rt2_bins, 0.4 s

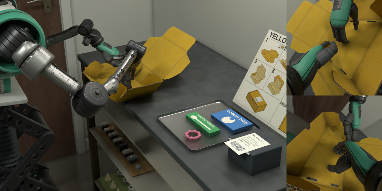R 483 -39 837, 0 -1 -100, 8 100 -1, 54, tips 15 13 125, 21 84 125, 4 80 125, -13 82 122, -28 85 109. L 475 98 847, -4 2 -100, -87 49 5, 38, tips 54 -89 71, 26 -138 103, 2 -147 109, -17 -140 103, -37 -122 88. Base. Camera -190 -1657 1679, 37 81 -45, 90 -44 -3

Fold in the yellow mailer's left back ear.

0 128 128 128 128 128 128 113 128 128 128 128 128 128 128 128 128 128 128 128 128 128 128 129 129 126 128 128 128 153 128 128 129 128 128 128 133 125 124 128 128 128 128 128 128 128 128 128
